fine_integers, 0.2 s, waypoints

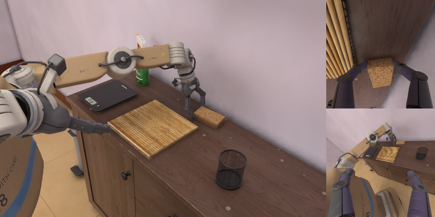R 278 12 411, 9 84 -54, 88 -32 -36, 126, tips 0 -74 146, 0 74 147. L 570 565 28, 33 -7 -94, 57 81 14, 56, tips 0 36 146, 0 -36 146. Camera 461 -429 729, -3 82 -57, 100 5 2
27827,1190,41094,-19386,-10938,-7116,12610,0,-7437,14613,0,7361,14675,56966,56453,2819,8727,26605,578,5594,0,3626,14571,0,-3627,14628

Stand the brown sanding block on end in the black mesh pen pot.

27822,1141,41105,-19372,-10936,-7134,12610,0,-7436,14613,0,7360,14675,57924,55015,5320,9392,26591,1277,4110,0,805,13769,0,378,13232
